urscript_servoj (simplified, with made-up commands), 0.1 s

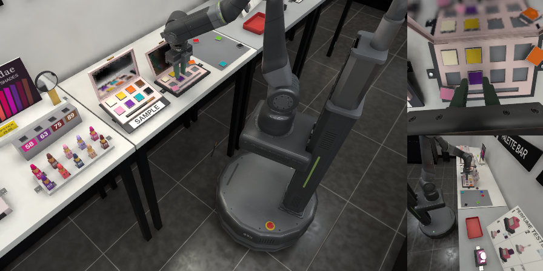R joints -16 24 95 0 61 29, 485 54 905, 1 1 -100, -23 -97 -1, 26. Torso joints 353. Camera -49 921 1708, 28 -58 -77, -89 -45 1
servoj([-0.2745, 0.4205, 1.6529, 0.0078, 1.0585, 0.5062])
rq_move(196)
set_torso([0.353])

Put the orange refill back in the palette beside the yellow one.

servoj([-0.2336, 0.4279, 1.6474, 0.0085, 1.0570, 0.4651])
